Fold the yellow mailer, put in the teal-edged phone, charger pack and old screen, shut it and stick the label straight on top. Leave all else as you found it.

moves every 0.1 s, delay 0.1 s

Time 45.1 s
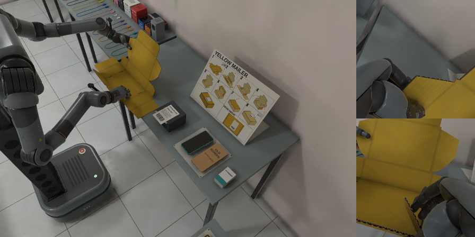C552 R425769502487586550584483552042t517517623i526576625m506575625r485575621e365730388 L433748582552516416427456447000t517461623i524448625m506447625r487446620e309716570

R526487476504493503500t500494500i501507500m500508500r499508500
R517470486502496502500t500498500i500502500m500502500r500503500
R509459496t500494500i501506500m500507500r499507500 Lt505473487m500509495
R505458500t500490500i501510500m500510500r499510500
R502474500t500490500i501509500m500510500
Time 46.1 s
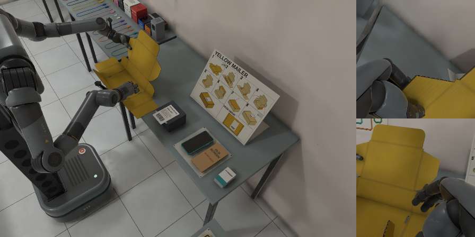C552 R434751496481583552580483558072t517503623i528591625m506591625r483591621e382718376 L433748582551516416427456447000t517461623i524448625m506447625r487446620e309716570

hold
R499500499 L499499499
hold
hold
hold
hold
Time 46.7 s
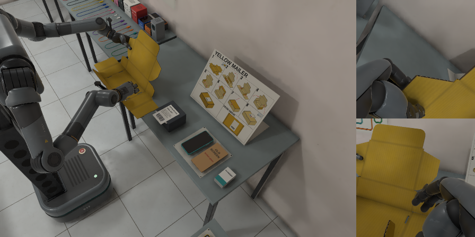C552 R433751495481583552580483558072t517503623i528591625m506591625r483591621e382718376 L433748582552516416427456447000t517461623i524448625m506447625r487446620e308716570

R498499511495495496500t500498500i500501500m500501500r500502500
R495499522490491493500i500502500m500502500
R495499526487490492500t500498500i500502500m500502500r500502500e535501522
R495499526487489492500t500498500i500502500m500502500r500502500
R495499525488489492500i500502500m500502500r500502500
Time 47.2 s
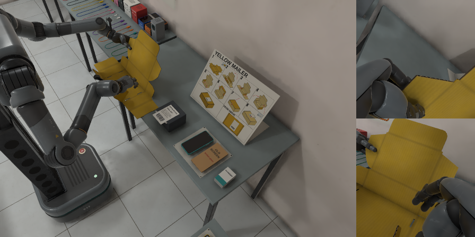C552 R432751504484592536570485570076t517500623i528593625m506593625r483593621e392719383 L433748582552516416427456447000t517461623i524448625m506447625r487446620e308715570

R494499524488489492500t500498500i500502500m500502500r500502500
R494499524488489492500t500498500i500502500m500502500r500502500
R494499525488489492500i500502500m500502500r500502500
R494499526488489492500t500498500i500502500m500502500r500502500
R494502525489490493500i500502500m500502500r500502500
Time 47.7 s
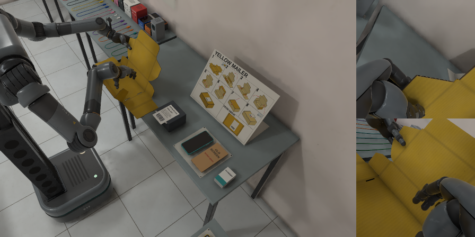C552 R429751517494599511552494585082t516498623i528596625m506596625r483596621e408719400 L433748582552516416427456447000t517461623i524448625m506447625r487446620e308715570

R494513523492493495500t500495500i500505500m500506500r500505500
R495526520495495497500t500498501i500502500m500502500r500502500 Lt503479492i499512495m500507496r500501500
R497536516498497498500t501494500i500504500m500506500r499506500 Lt501493498i500504499m500503499
R498540513t501498500m500503500r500503500 Lt500501500i500499500m500499500r500499500
R499539507t500493498i501507498m500508499r499507499 Lt500501500i500499500m500499500
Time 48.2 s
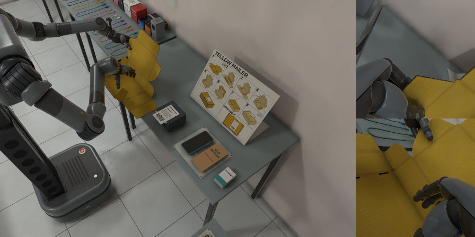C552 R427764528500600499542501591093t517492623i529602625m506602625r482602621e412720415 L433748582552516416427456447000t517462623i524447625m506447625r487446620e308715570

R500534502 Lt500501500i500498500m500498500r500498500
R500528500t500496499r500504500e494505500 Lt500502500i500498500m500498500r500497500
R500521499m500501500r500502500e496503500 L498499503
R500514498e497502500 L487499516t500507500i501490500m500492500r499492500
Rm500501501e499502500 L476501531500499499500t500502500i500496500m500497500r500497500
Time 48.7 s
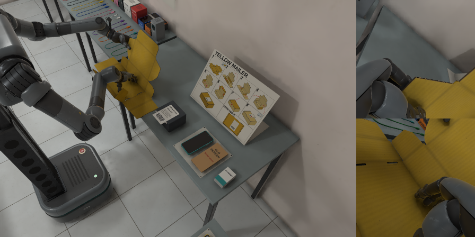C552 R427777530502600502543497590096t517486621i529607623m506608623r482608621e408724418 L431747582551516416427456447005t517465623i524444625m506443625r486442620e308715570

L472502538501499499500t500506500i501493499m500493499r499493501
L474502536504500500500t500503500i500498499m500498499r500497501
Rm500501502 L481504527511503501500t500508500i501493500m500493500r499492500
Rt501502501 L488508518518506501500t500503500i500497500m500497500r500497500
L491509514522507502500t500508500i501493500m500493500r499493500
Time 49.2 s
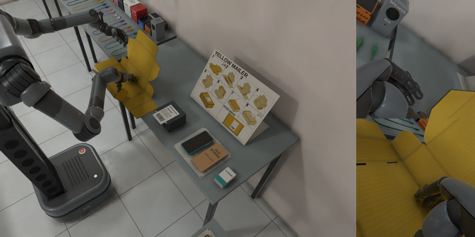C552 R427777530503600503543497590096t516485621i529607623m506607623r482608620e408724417 L418749599550527418426463443023t516473623i525434625m506434624r486433621e303713573

L492510513522506502500t500503500i500497500m500497500r500497500
Rm500502502 L495512512521505500500t500508500i501493500m500493500r499493500
L500516508521504498500t500503500i500498500m500497500r500497500
L511520502520502493500t500507500i501493500m500493500r499493500
Rt501502501 L521525496519501489500t500503500i500497500m500497500r500497500
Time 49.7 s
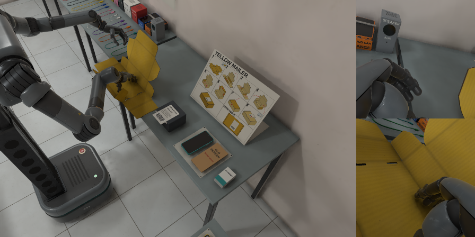C552 R427777530503600503543496590096t517486621i529607623m506607625r482608620e408724417 L415756605544558432421489440037t516481623i526428624m506427624r485426621e301711575

L525529494519500487500t500507500i501493500m500493500r499493500
Rm500503500 L524527494517500488500t500511500i501489500m500489500r499489500
L516518497510499492500t500513500i501487500m500487500r499487500
Rt501502500 L507507500503499497500t500509500r499492500
hold
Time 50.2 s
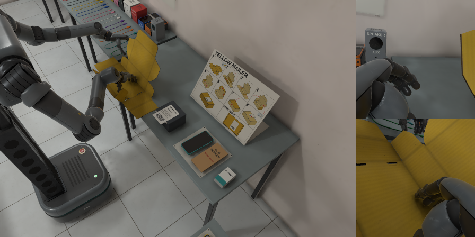C552 R427777530503600503543496590096t517486621i529607623m506608624r482608620e408724417 L425767602556566449422521441066t516494624i527413625m506413625r484411621e307720567

Rm500503500
hold
hold
L502503502
Rt501503501 L504504503
hold
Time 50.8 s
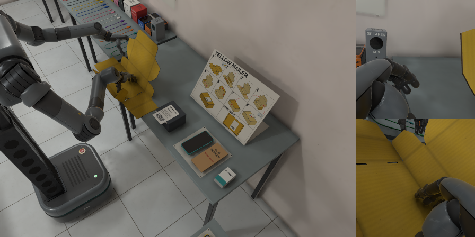C552 R426777529502600503543497590096t517486621i529607623m506608624r482608620e408724417 L425768603555566449422521441070t516497623i527411625m506410624r484410621e308720566

hold
Rm500502501
Rt502502501
hold
L504504494500501500500
L507507485500502500500
Rt501503501 L510509478e499503496
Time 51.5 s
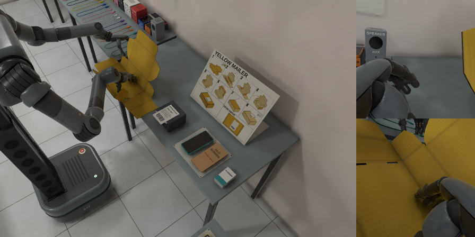C552 R427777530503600503542496590096t517486621i529607623m506608624r482608620e408724417 L426768601555566449421521442070t516497623i527411625m506410624r484410621e308721565

L510509475
L498505478496500502500
L484498484491501504500
L479496485487501503500
L482497482485501500500t501500500
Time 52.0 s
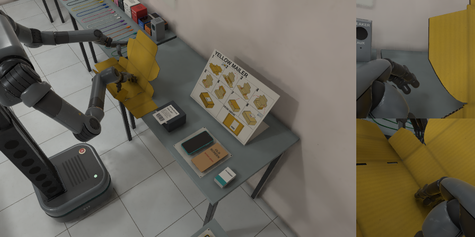C552 R427777530502600503542496591096t517486621i529607623m506608624r482608620e408724417 L425770589553564444420515442070t516497624i527411625m506410624r484410621e303721565

Rt501503501 L489499480484501498500
L497500480484501497500
L504501480485501496500
Rt501504501m500503501 L508501479485501494500
L515501479487501493500t501502500
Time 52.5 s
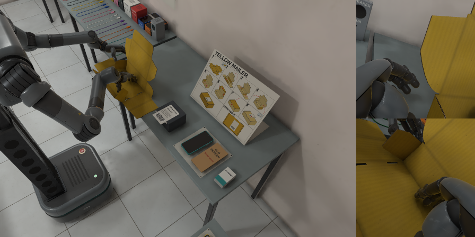C552 R427777530503600503542496590096t517486621i529607623m506608624r482608620e408724417 L420768577554543428419502441069t516495624i527411625m506410624r484410621e297725560

L520502480489500494500t501499500i500502500m500502500r500502500
L517502487494500496500t500497500m500501500r500504500
L509502494t500491500i500505500m500502500r501506500
Rt502504501 L504502498t501487500i499507500m500503500r501506500
L502503498t501495500i500503500m500502500
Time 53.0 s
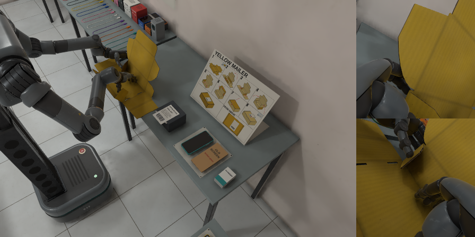C552 R427777529502600503542496590096t517487621i529607623m506608624r482608620e408724417 L426767568556526422419501442064t516493623i527413625m506412624r484414621e304729554

L503503498t500495500i500504500m500504500r500505500
L503503498t500496500i500504500m500505500r500505500
Rm500502501 L504502498i500504500
Rt501503501 L504502497t500496500i500504500m500504500r500504500
L503502497t500495500i500504500m500504500r500504500
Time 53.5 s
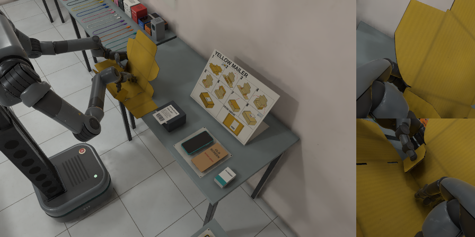C552 R426777529503600503542497590096t517487622i529607623m506609624r482608620e408724417 L427767566556526422419501442049t517484624i527421625m506418625r485422621e304730553

L503502497r500504500
Rm500502500 L504502498t500495500i500504500m500503500r500504500
L504502498t500495500i500504500m500504500r500504500
L503502498t500495499i500504500
L503502497t500494499i500504500m500504500r500504500
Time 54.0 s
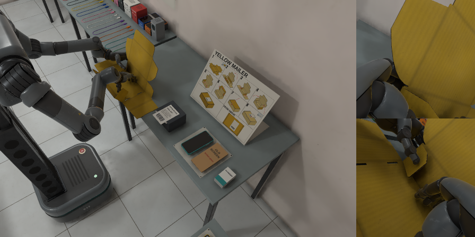C552 R427777530503600503543496590096t517487621i529607623m506608624r482608620e408724417 L428767565556526422419500442038t516479624i526426625m506423625r485427621e304730552

L503502497t500493498i500505499m500504499r500504500
L503502498t501493499i500505499m500504499
L503502499t501493499i500505499m500504499r500503500
Lt501493499i500504500m500504500
Lt500493499i500504500r500502500
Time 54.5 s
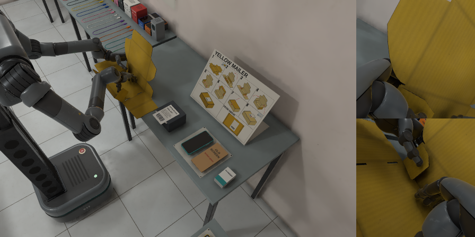C552 R427777530502600503543497590096t517487621i529607623m506608624r482608620e408724417 L428767563556526422419500442024t516471622i525433624m506429624r486432621e304730552

Lt500493499i500505499m500504500r500503500
Lt500493498i500507498m500504499r500503500
Lt500493498i500508498m500504499r500503500
L500502502t500494498i500508498m500504499r500503500
Rt500504501 L499502504t500497499i500506499m500502500r500502500
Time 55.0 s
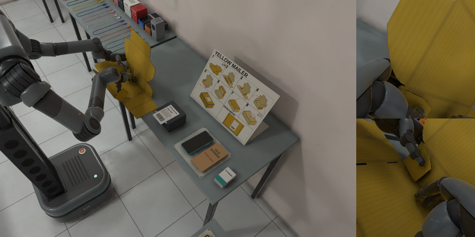C552 R427777530502600503543497590096t517487621i529607623m506608624r482608620e408724417 L428767563557526422419501441011t516463621i525437623m506435623r486437621e304730552

Rm500502501 L498502506t500499500i500501500m500499500r500499500e498497505
L498501508t501500500i500499500r500499500
L498501507t500501500i500498500m500498500r500498500
L499501506499500500500t500499500i500500499m500500501r500501500
L499502506t499500500i500500499m500499500r500499500
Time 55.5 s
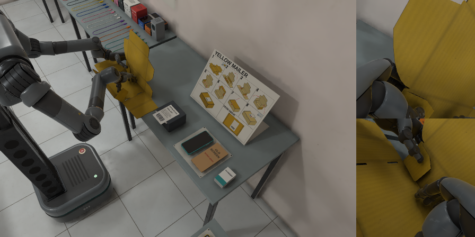C552 R426777530502600502543497590096t517487621i529607623m506609624r482608620e408724417 L427767565556527422419501442012t517464621i525436624m506435623r486437621e303729553

L499502506t500501500i500499500m500498500r500498500
Rm500501501 L498501506t500509501i501493501m500493500r499491500
L498501506i500496501m500497501r500495500
L497501507t500514501i501491501m500494501r499492500
L494501508i500497501m500498501r500498500
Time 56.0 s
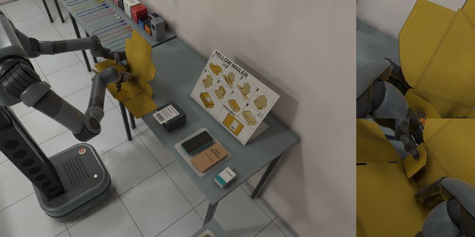C552 R426777530502600503543497590096t517487621i529607623m506609624r482608620e408724417 L425767567557526422419500442024t516471622i526431624m506430623r485431621e302729554

L483497516t501515500i501493500m500493500r499493500
L471493525t500503501i500499500m500497500r500498500
L465491530t500504501i501494500m500492500r499493500
L465491530501500501500t500500501i500497500m500496501r500497500
L468494519506502503500t500504500i501494500m500494500r499494500
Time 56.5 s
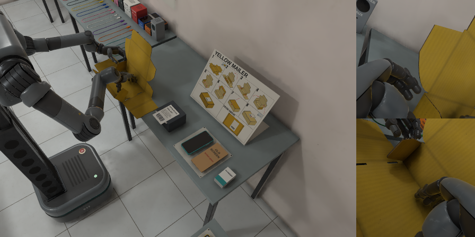C552 R426777530502600503543497590096t517487621i529607623m506609624r482608620e408724417 L413764577557526422419500441044t517484623i526423625m506424624r485424621e293727556

L471497506511505506500t500501500i500499500m500499500r500498500
Rm500501501 L472498500514505507500t500502500i500499500m500499500r500498500e468483511
L472498499515505507500
L472499498515506507500
L473499498515506507500t500499500i500501500m500501500r500501500
